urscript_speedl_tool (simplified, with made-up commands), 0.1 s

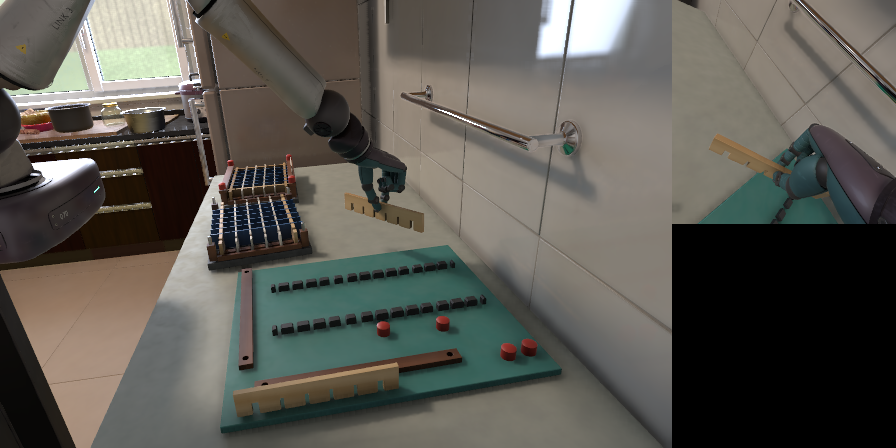R 74 308 801, 6 100 4, 81 -7 58, 0, tips 15 36 125, 16 53 126, 7 44 68, -9 40 60, -20 39 56. Base. Camera 437, -3 40 92, 100 6 0

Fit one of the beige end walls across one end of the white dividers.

speedl(in_tool([0.232, -0.027, 0.001, 0.03, 0.07, -0.63]), a=5)
rq_move(255)
set_thumb([0.000, 0.000, 0.000])
set_index([0.000, 0.000, 0.000])
set_middle([0.000, 0.000, 0.000])
set_ring([0.000, 0.000, 0.000])
set_little([0.000, 0.000, 0.000])
set_base([0.000, 0.000, 0.00])
